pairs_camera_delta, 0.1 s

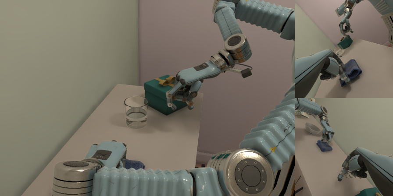R 111 24 805, -7 89 45, -98 3 -21, 15, tips 17 61 127, 16 115 127, 7 70 81, -9 63 72, -20 61 62. L -72 193 648, 3 79 61, -17 60 -78, 17, tips 16 -60 129, 16 -117 127, 7 -70 82, -9 -63 71, -21 -60 61. Camera 513, 0 -89 -46

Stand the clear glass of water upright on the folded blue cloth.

R: position x=+0 y=+0 z=+0 rotation rx=+0.0 ry=+0.0 rz=-0.1 grip=-2 thumb thumb_x=-1 thumb_y=+2 thumb_z=+0 index index_x=+0 index_y=+0 index_z=+0 middle middle_x=+0 middle_y=-1 middle_z=+0 ring ring_x=+0 ring_y=+0 ring_z=+0 little little_x=+1 little_y=+0 little_z=+0 | L: position x=-3 y=+6 z=-16 rotation rx=-2.0 ry=-0.2 rz=+0.4 grip=-5 thumb thumb_x=+1 thumb_y=-5 thumb_z=-2 index index_x=+1 index_y=+1 index_z=+0 middle middle_x=+0 middle_y=+1 middle_z=-1 ring ring_x=+0 ring_y=+0 ring_z=+0 little little_x=+1 little_y=+0 little_z=+2
